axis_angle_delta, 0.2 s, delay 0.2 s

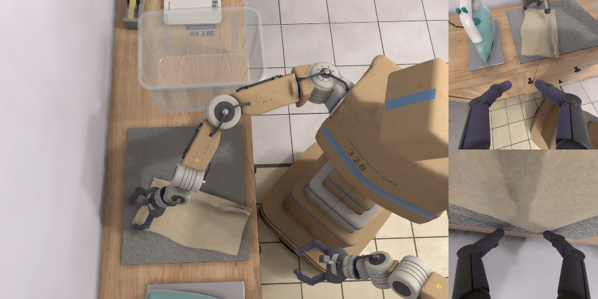R 649 -471 24, 59 -40 -70, 54 84 -3, 68, tips 0 -42 146, 0 43 147. L 424 1 147, 38 -60 -71, -84 -54 0, 40, tips 0 28 146, 0 -28 147. Camera 623 -108 1328, -24 -22 -95, -68 73 0

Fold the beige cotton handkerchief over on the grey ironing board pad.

right position: -0.4 -0.6 -0.3; rotation: -0.65 0.72 -0.23 0.9; gripper: 5.3; thumb: 0.0 0.1 0.0; index: 0.0 -0.5 0.1
left position: 0.0 0.0 0.0; gripper: 4.0; thumb: 0.0 0.0 0.0; index: 0.0 0.0 0.0
